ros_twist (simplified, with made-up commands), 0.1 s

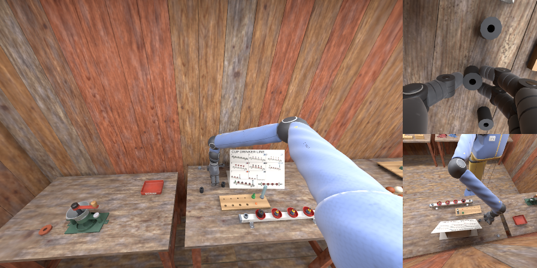R 834 -280 50, -1 0 -100, -100 2 0, 22, tips 0 -21 177, 15 23 178, -15 23 178. Base. Camera 148 -27 888, 84 -20 -50, -23 -97 0

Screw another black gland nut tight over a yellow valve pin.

twist: {linear: {x: -0.186, y: -0.096, z: 0.068}, angular: {x: 0.00, y: -0.01, z: 0.85}}
gripper: {position: 0.006}
thumb: {thumb_x: 0.000, thumb_y: 0.000, thumb_z: 0.000}
index: {index_x: 0.000, index_y: 0.000, index_z: 0.000}
middle: {middle_x: 0.000, middle_y: 0.000, middle_z: 0.000}
cmd_vel: {linear: {x: 0.000, y: 0.000}, angular: {z: 0.00}}
